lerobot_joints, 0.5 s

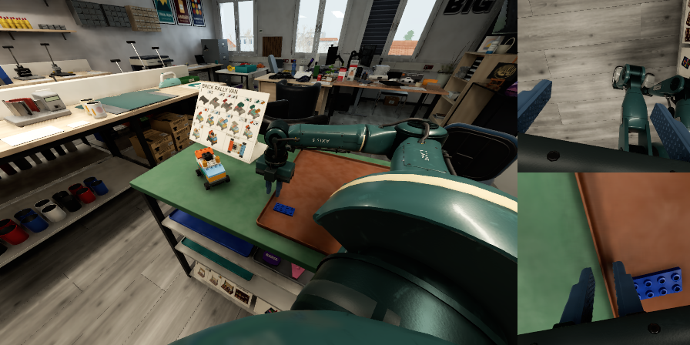R joints 72 84 -77 115 -94 86 -77, 368 -395 891, 0 0 -100, -94 -33 0, 22. L joints 133 90 -109 137 108 -106 50, 272 331 1022, 1 0 -100, 1 -100 0, 110. Torso joints 357. Base. Head -44 37. Camera 92 -60 1298, 57 -55 -60, -69 -72 0
{"right_j1.pos": 72.3, "right_j2.pos": 83.6, "right_j3.pos": -77.3, "right_j4.pos": 115.5, "right_j5.pos": -94.0, "right_j6.pos": 86.4, "right_j7.pos": -77.3, "right_grip.pos": 20, "left_j1.pos": 133.1, "left_j2.pos": 89.6, "left_j3.pos": -109.0, "left_j4.pos": 136.8, "left_j5.pos": 108.0, "left_j6.pos": -105.5, "left_j7.pos": 50.2, "left_grip.pos": 100, "t1.pos": 356.7, "forward.pos": 0.0, "left.pos": 0.0, "turn_left.pos": 0.0, "pan.pos": -43.9, "tilt.pos": 37.2}

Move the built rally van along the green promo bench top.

{"right_j1.pos": 75.0, "right_j2.pos": 86.7, "right_j3.pos": -71.4, "right_j4.pos": 101.7, "right_j5.pos": -76.4, "right_j6.pos": 85.5, "right_j7.pos": -74.1, "right_grip.pos": 36, "left_j1.pos": 133.1, "left_j2.pos": 89.6, "left_j3.pos": -108.9, "left_j4.pos": 136.8, "left_j5.pos": 108.0, "left_j6.pos": -105.5, "left_j7.pos": 50.2, "left_grip.pos": 100, "t1.pos": 356.6, "forward.pos": 0.0, "left.pos": 0.1, "turn_left.pos": 0.0, "pan.pos": -43.8, "tilt.pos": 37.2}
